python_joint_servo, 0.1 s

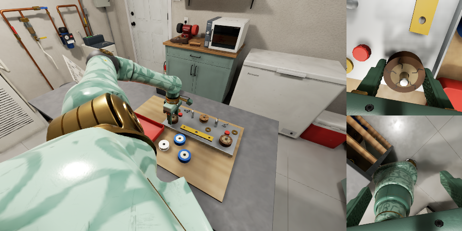R joints 79 46 -80 124 -139 117 -142, 374 -172 163, 0 0 -100, 0 -100 0, 110. L joints 21 90 -45 92 109 -71 -36, 327 571 45, 1 -1 -100, -84 -54 0, 57. Torso joints 391. Base. Head 64 42. Camera 85 75 574, 32 66 -68, 90 -44 0
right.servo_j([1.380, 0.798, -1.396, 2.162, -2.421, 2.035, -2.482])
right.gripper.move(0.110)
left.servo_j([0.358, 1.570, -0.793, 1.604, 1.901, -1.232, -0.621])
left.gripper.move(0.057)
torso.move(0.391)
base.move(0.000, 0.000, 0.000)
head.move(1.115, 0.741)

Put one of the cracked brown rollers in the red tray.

right.servo_j([1.379, 0.799, -1.396, 2.163, -2.421, 2.035, -2.482])
left.servo_j([0.361, 1.589, -0.790, 1.620, 1.915, -1.239, -0.616])
left.gripper.move(0.047)
